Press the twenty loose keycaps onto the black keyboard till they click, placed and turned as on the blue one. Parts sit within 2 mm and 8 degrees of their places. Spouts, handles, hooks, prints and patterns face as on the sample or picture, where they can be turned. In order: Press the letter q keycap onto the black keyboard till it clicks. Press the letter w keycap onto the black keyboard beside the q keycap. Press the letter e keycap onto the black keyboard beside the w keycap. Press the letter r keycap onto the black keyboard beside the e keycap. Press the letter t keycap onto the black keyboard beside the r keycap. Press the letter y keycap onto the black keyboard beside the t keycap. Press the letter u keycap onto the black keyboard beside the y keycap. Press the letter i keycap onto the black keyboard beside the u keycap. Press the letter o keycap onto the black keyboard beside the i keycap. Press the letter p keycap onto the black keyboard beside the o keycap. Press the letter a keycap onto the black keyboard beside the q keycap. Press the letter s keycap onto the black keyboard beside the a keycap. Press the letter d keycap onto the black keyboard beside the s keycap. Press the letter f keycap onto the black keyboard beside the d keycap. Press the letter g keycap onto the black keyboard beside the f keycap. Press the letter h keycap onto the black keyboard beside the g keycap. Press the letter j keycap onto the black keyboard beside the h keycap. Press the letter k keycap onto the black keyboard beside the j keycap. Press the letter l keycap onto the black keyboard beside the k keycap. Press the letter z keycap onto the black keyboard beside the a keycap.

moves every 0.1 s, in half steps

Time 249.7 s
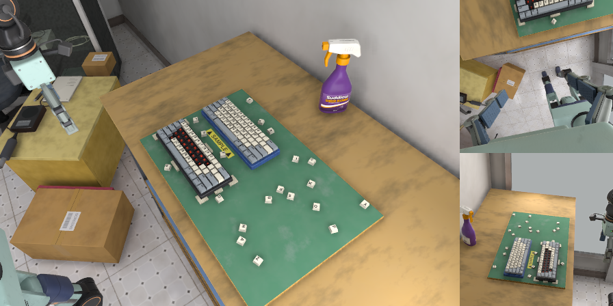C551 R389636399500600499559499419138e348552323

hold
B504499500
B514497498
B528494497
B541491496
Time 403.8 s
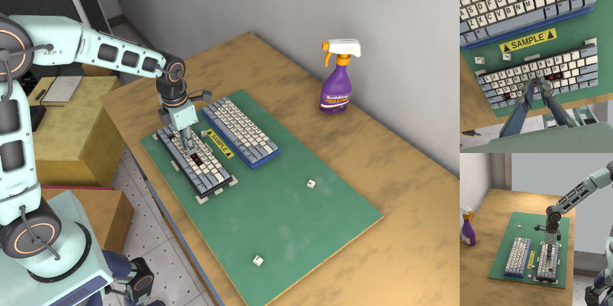C551 R458683409500600500556499417015e413559356

hold
hold
R500502500500500500506
hold
R500500500
hold
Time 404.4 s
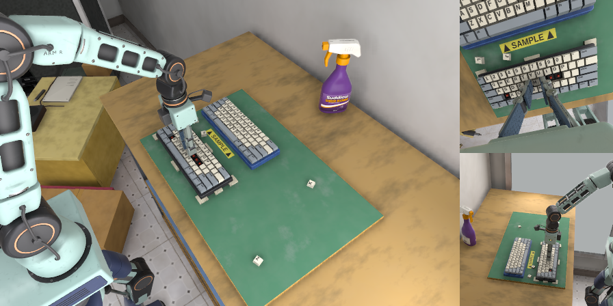C551 R458683409500600499556499417021e413559356

hold
hold
R500498500
R500496500
R500494500
hold
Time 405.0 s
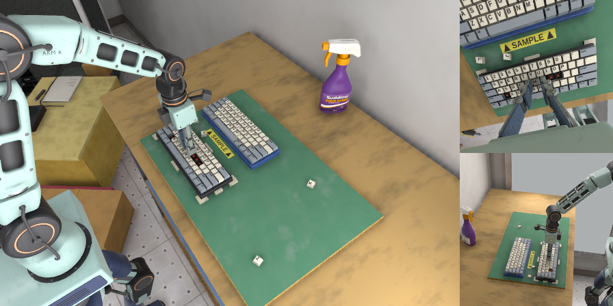C551 R458682409500600499556499417021e413559355

hold
hold
R504500503505500495479
R507498506508500491500
R507498506506500489500
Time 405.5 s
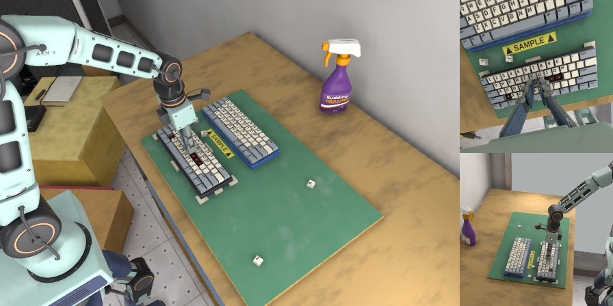C551 R459682410504600503556500417014e412558354

R509500506507500487500
R505502503506500489500
R504504501506500493500
R502516498
R500528498
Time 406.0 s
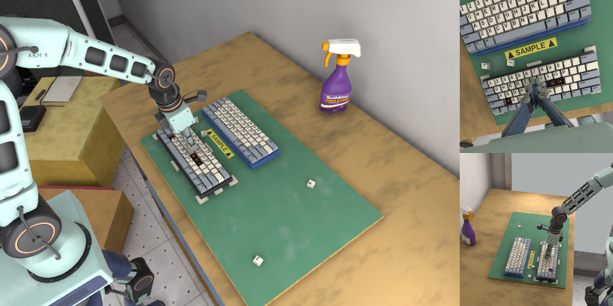C551 R461683411512599508556500417000e410557353

R496530497
R497536495
R495540495
R497538495
R498520498
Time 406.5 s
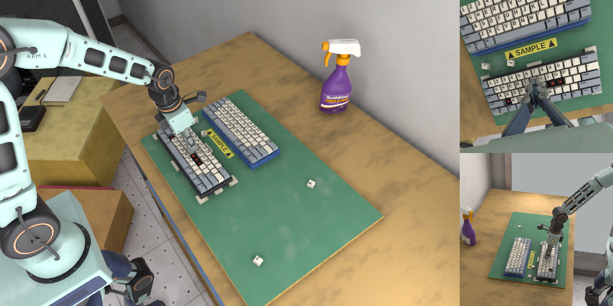C551 R461683411512599509556501417000e410557353

R500504500
R500500500
hold
hold
R502494502497502504520
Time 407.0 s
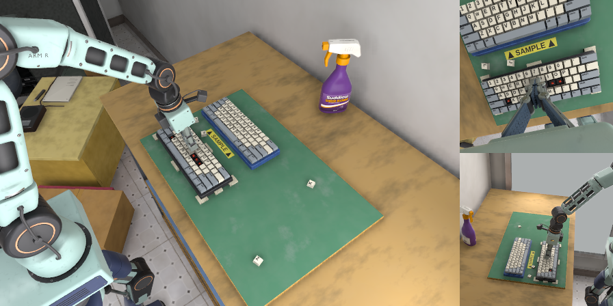C551 R461683411511599507556500417000e410557353

R502486511494506507500
R510482533494516511500
R515486556493528515500
R522498574495538513500
R525512579496542509500
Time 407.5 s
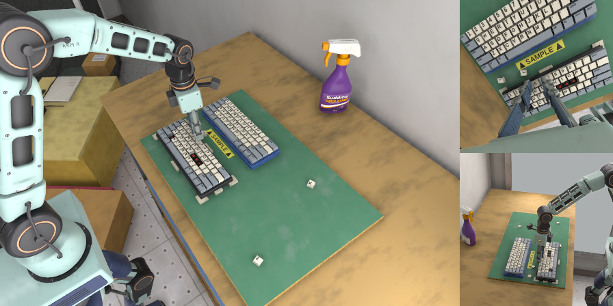C551 R464680424501600500534500406026e416562363

R518522561499532506500
R512528539500520500500
R505528517502510498500
R501524506
R500520500
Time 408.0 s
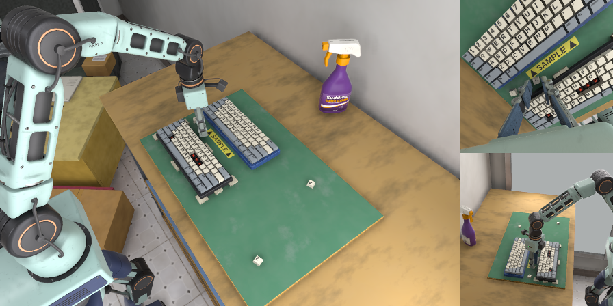C551 R467687432500600500521500402026e422569373

R500514500
R500510500
hold
hold
hold
hold
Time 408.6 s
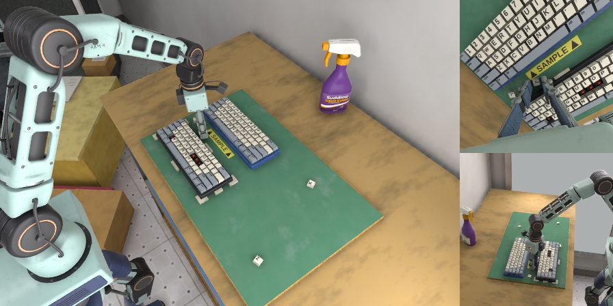C551 R467689431500600500521500402026e422570373

R500500500500500500489
hold
hold
hold
R500494500
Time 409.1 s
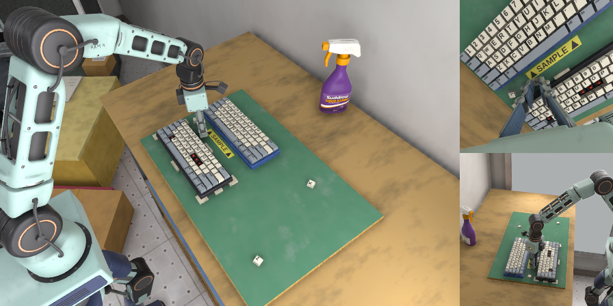C551 R467689431500600500521500402015e422570373

R500484500
R498470498500496500500
R499458494500488500500
R499456485500472500500
R495464476500452500500
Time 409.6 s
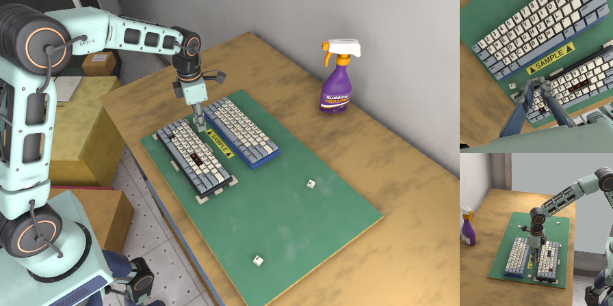C551 R466679429500600500536500407015e420566369

R494478470500434500500
R491490463498422500500
R492498462498418500500
R492500460500416500500
R492502460500416500500
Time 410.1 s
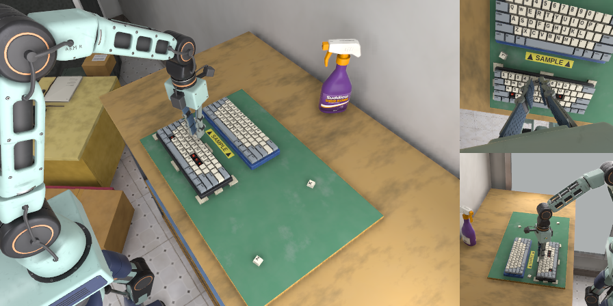C551 R464677420500600500586500449015e419562359

R492500460500414500500
R492500462500414500500
R492500462498416500500
R492502462498418500500
R493504466500428500500
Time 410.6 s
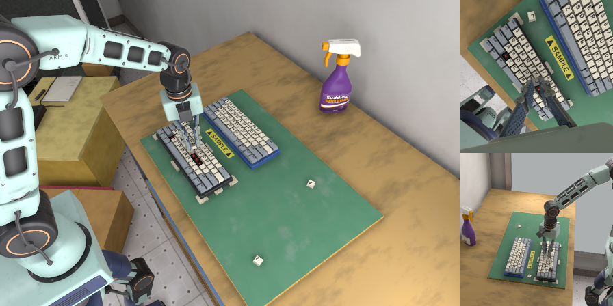C551 R462678408500600500594500534015e418559351

R495508474500442500500
R497510485498464500500
R498512491498482500500
R501510496
R500506500
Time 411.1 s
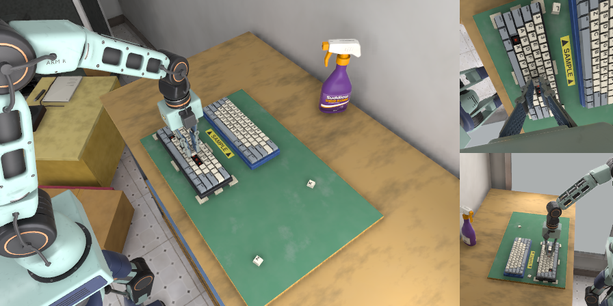C551 R461680405500600500583500555015e418558349

R500504500500500500500
R500502500
hold
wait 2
R500502500
R500506500
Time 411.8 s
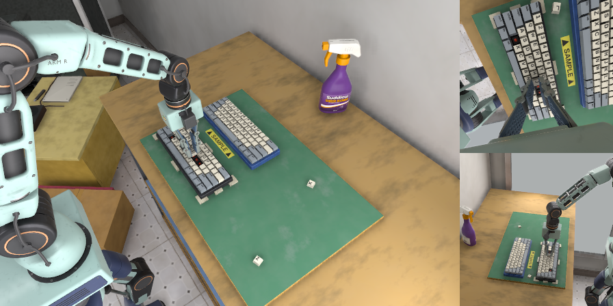C551 R461681405500600500583500555015e418558349

R500508500
R500510500
R500508500
R500506500
R500504500
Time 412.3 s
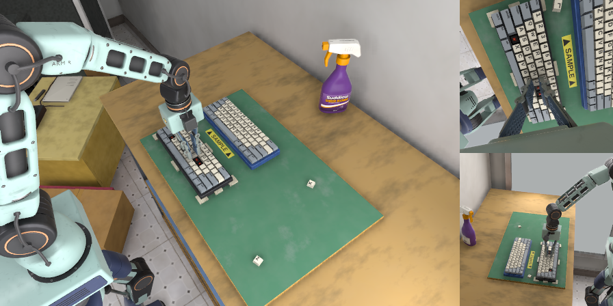C551 R461683405500600500583500555015e419559350

hold
hold
R500502500500500500506
R500500500
hold
hold
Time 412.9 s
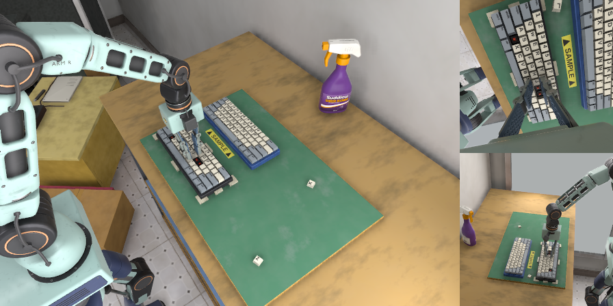C551 R461683405500600500583500555021e419559349

hold
hold
R500498500
R500494500
R500494502
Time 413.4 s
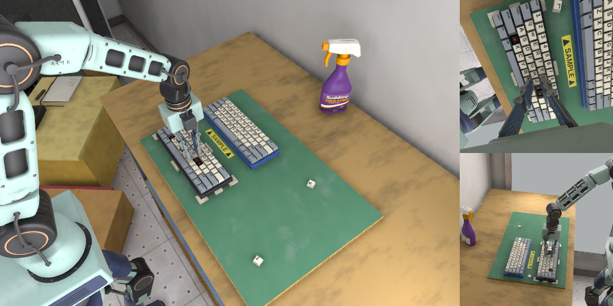C551 R461682405500600500583500555021e419559349

hold
hold
hold
R497498504505500503479
R494498507511500506500
R494498507513500509500
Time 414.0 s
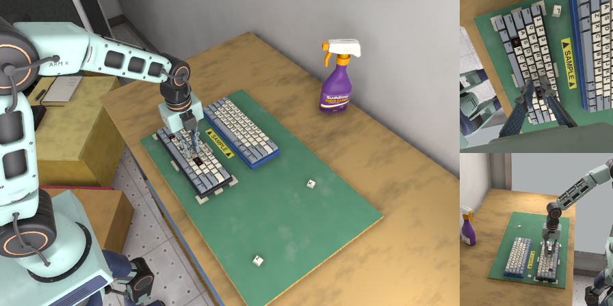C551 R461682406498600504583500555013e419558348

R494498507513500509500
R496502507509500506500
R499506504507500506500
R498518502
R496526497
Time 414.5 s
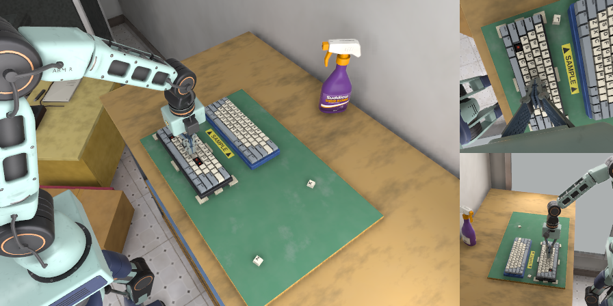C551 R460682407492599511583500555000e421559346

R496530497
R495536497
R495538495
R495536497
R498520498
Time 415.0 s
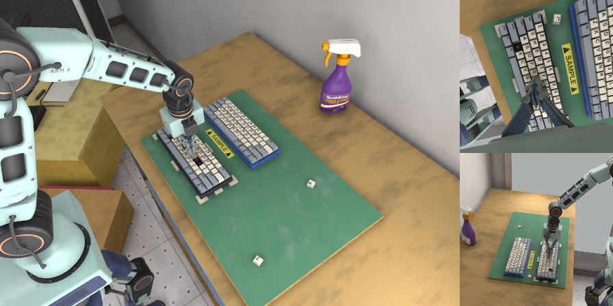C551 R460683407494599512583498555000e421559347

R500504500
R500500500
hold
hold
R502494498496500497524
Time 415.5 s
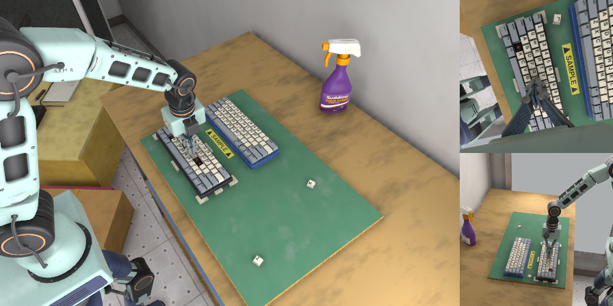C551 R460683407492599511583500555000e421559346

R509486496493498494500
R529482490489496492500
R553484482487494491500
R581490472489490494500
R603498464491486494500
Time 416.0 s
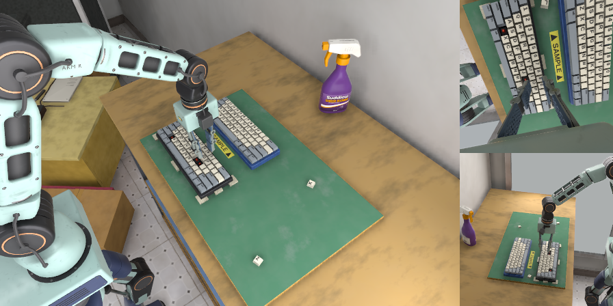C551 R474679402499600501579500561030e423560348

R617502459495484497500
R616502460498484498500
R616500460500484498500
R619500459500484498500
R619502459500484498500
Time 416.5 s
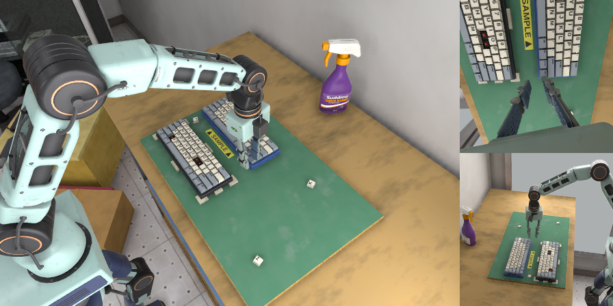C551 R507679391499600500569501572030e440569347

R619502459500484498500
R616508460500484498500
R614514462500486498500
R605522464500486498500
R592528468500488498500
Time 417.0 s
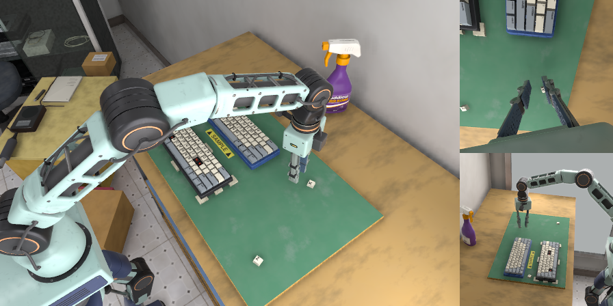C551 R537683381499600500558501582030e460588345

R563528480501492496500
R537526489501494496500
R515518497
R504514499
R502508500
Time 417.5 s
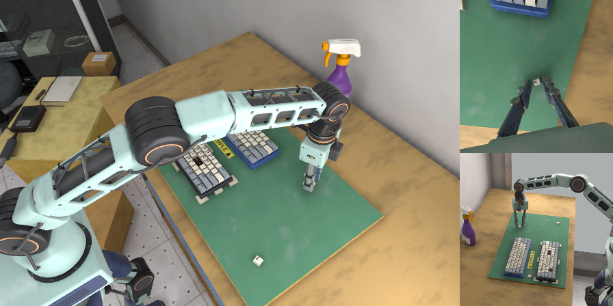C551 R544689379500600500555500584030e466597345

R500504502
hold
R500500500
hold
hold
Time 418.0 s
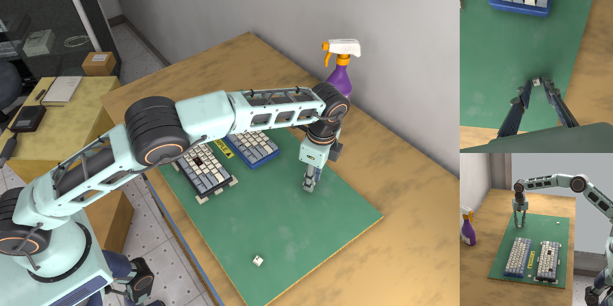C551 R545689379500600500555500584030e466597345

hold
R500500502500500500485
hold
R500500500
hold
R500498500
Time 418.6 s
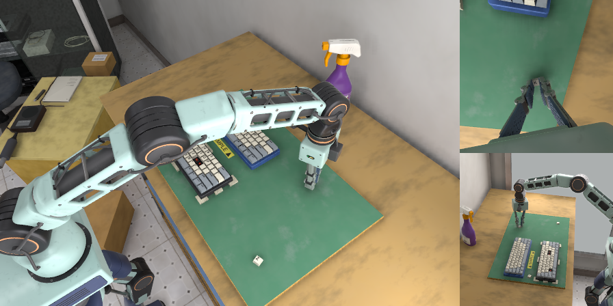C551 R545689379500600500555500584015e466597345

R498488502500502500500
R491476502500506500500
R472462507500520500500
R448456514500536500500
R422458523500554500500
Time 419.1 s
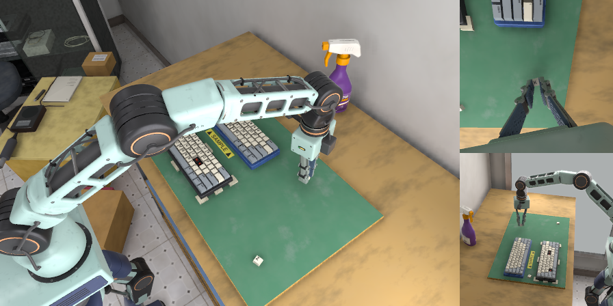C551 R540683380500600500564500577016e461589345

R402470529500568502500
R389482532500576502500
R388494530500578502500
R388500530500578502500
R389500532499578504500
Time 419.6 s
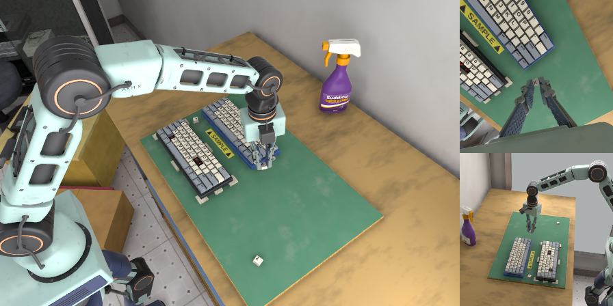C551 R509677388501600500599499513016e439569349

R387500534501580504500
R387500532502580502500
R388500530500578502500
R390500531499578504500
R400504529500572502500
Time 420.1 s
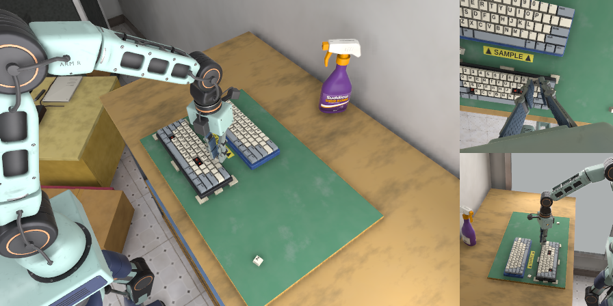C551 R478677397501600500582499442016e420559351

R413506525500564502500
R439508518500544502500
R465512509500524502500
R487512503502510502500
R498508502
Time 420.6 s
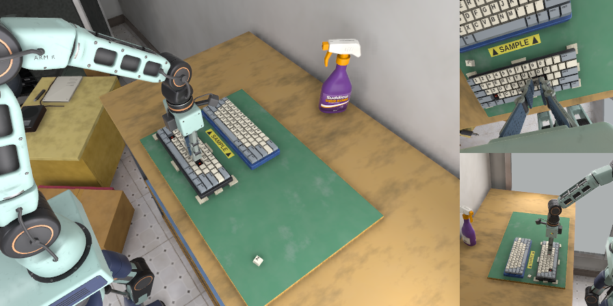C551 R464680401501600500556499417016e413557351

R500504500
R500502500
hold
hold
hold
R502504502
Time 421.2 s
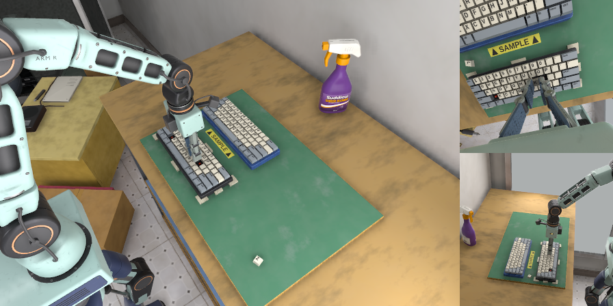C551 R463681401500600500556500417016e413557352

R502506502
R500508500
R500508500
R500508500
R500508500
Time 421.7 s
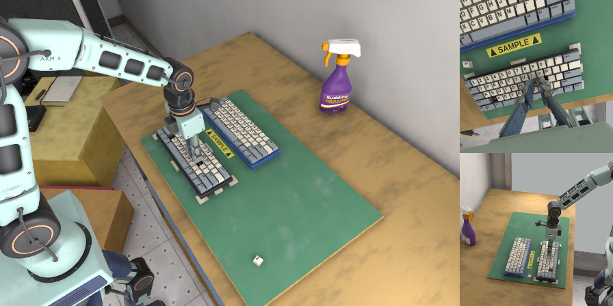C551 R464683401500600500556500417016e414558353

hold
hold
R500502500500500500506
hold
hold
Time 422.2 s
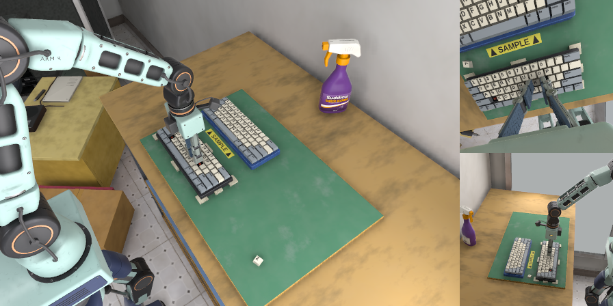C551 R464683401500600500556500417021e414558353

R500502498
hold
hold
R500498500
R500496500
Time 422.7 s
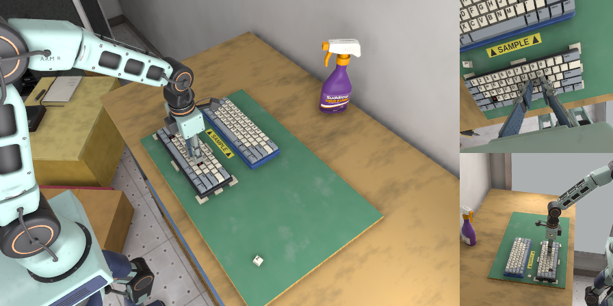C551 R464682401500600500556500417022e414558353

R500494500
hold
hold
hold
hold
hold
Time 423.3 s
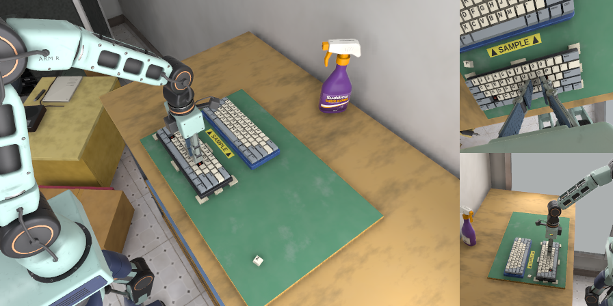C551 R464682401500600500556500417022e414558352

R504498501503500495478
R507498504506500491500
R507498504507500487500
R509500506507500487500
R505502505506500491500
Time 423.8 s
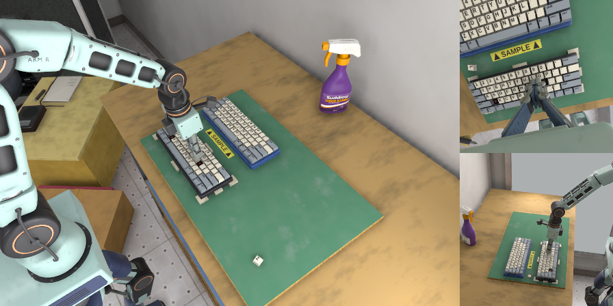C551 R465682402508600505556500417000e411556350

R504506503506500493500
R500518500
R498526498
R498530498
R496536497
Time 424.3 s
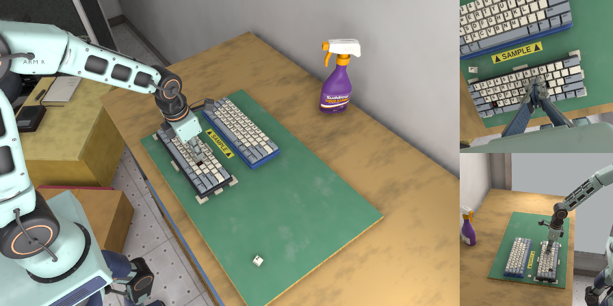C551 R466683402512599508556500417000e410556350

R496538497
R496536497
R498520500
R500504500
R500500500
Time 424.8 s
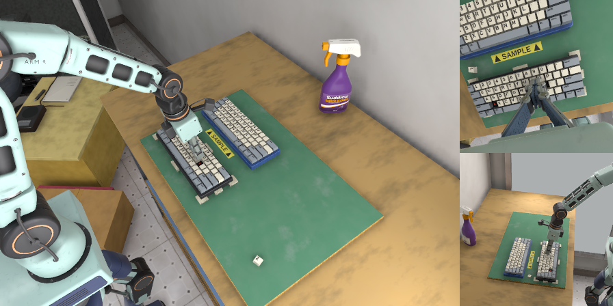C551 R466683402511599508556500417000e410556350

hold
hold
R499494504497502504524
R498486512494504507500
R495482534494508511500
